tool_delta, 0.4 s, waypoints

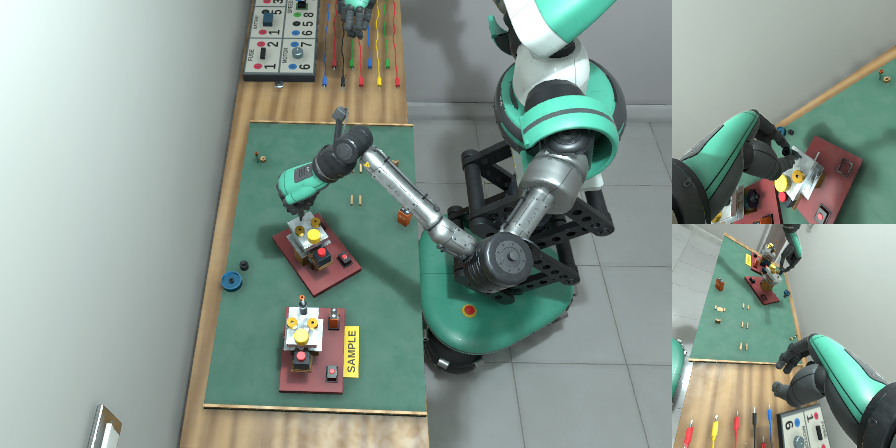R 55 914 1196, 0 100 0, -52 0 -85, 19, tips 15 30 124, 24 64 125, 6 64 125, -10 40 66, -22 39 59. L -79 975 718, 0 100 0, 100 0 3, 2, tips 15 -35 124, 16 -58 126, 7 -45 63, -10 -43 56, -22 -41 51. Base. Camera 1157, 0 82 57, 100 0 0

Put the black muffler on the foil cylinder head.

R500500500500500500499t500500499i500500500m500500500r500501499l500500500 L499500506500501499498t501485495i502514495m500500501r500500500l501501501 B500500500
